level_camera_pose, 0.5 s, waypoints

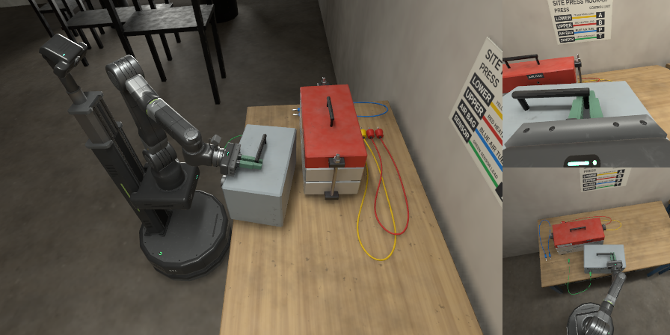R -51 732 688, 97 17 -17, -18 0 -98, 10. Base. Camera 1800, -8 73 68, 99 10 0
R487683422597517483482500402010 B500500500

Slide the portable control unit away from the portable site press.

R490683422596515475475500403000
